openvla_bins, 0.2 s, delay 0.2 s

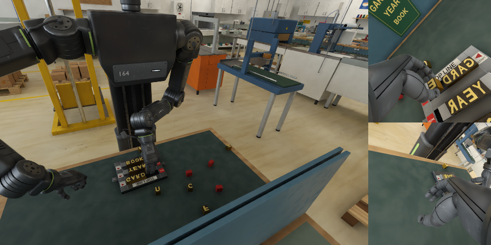R -379 236 605, -5 84 54, 41 -48 78, 37, tips 12 15 104, 20 65 106, 6 64 105, -8 34 55, -18 33 50. L -147 187 722, -10 77 63, -45 -60 66, 19, tips 13 -22 104, 20 -54 105, 5 -54 105, -9 -35 47, -18 -35 42. Base. Camera 1474, 5 -84 -54

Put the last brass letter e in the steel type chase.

128 128 128 128 128 128 117 128 128 128 128 128 128 128 128 128 128 128 128 128 128 128 128 133 131 128 130 126 13 128 128 128 128 128 128 128 128 128 128 128 128 128 128 128 128 128 128
